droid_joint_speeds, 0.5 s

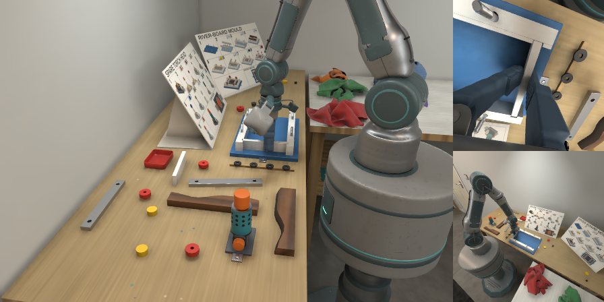R joints 28 23 139 1 19 -27, 338 -164 34, -1 1 -100, 5 100 1, 11. Torso joints 165. Base. Camera 335 913 598, 11 -87 -48, -99 -13 0

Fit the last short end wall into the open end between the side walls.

[0.00, -0.02, 0.00, 0.00, 0.02, 0.00, 0.77, 0.000, 0.000, 0.000, 0.000]
